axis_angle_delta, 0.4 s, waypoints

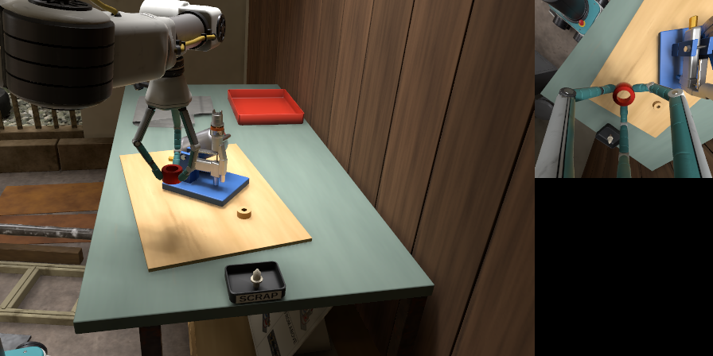R 491 -81 134, 0 0 -100, 99 17 0, 35, tips 0 -25 199, 21 12 199, -20 12 199. Camera 403 -923 562, 29 84 -46, 95 -30 5

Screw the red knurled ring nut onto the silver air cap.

position: 7.4 6.9 12.6; rotation: -0.49 0.87 0.00 0.3; gripper: 2.0; thumb: 0.0 1.9 -0.5; index: -2.5 -1.6 -1.0; middle: 2.4 -1.4 -0.9
